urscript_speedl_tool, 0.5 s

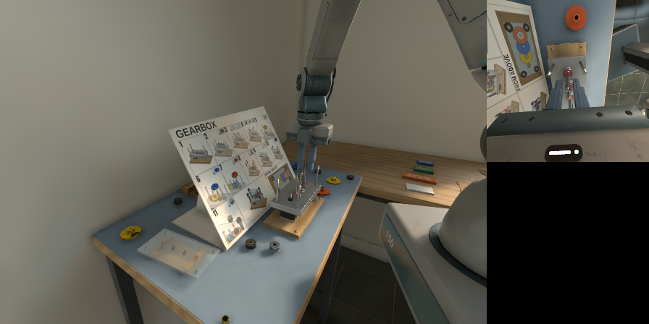R 174 250 593, 0 100 0, 83 0 -56, 17. Base. Camera 1231, -1 37 93, 100 1 0

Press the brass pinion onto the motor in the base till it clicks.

speedl(in_tool([0.034, -0.015, -0.067, 0.00, 0.00, 0.05]), a=5)
rq_move(175)
set_base([0.000, 0.000, 0.000])
